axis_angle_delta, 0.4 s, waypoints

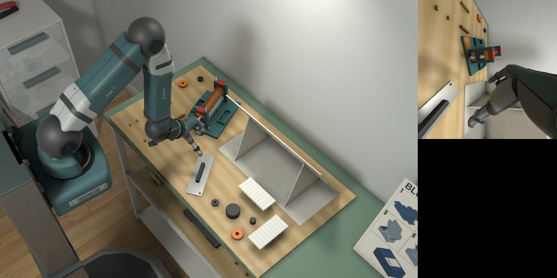R 503 10 124, 41 -44 -80, 76 65 3, 66, tips 15 -8 124, 15 101 125, 6 44 74. Base. Camera -48 -895 1467, 33 52 -78, 83 -56 -2

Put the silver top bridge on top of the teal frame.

position: -6.0 -3.7 -6.5; rotation: -0.90 -0.44 0.07 7.0; gripper: 6.5; thumb: 0.0 0.0 0.0; index: 0.0 0.0 0.0; middle: 0.0 0.0 0.0
base: 0.0 0.0 0.0
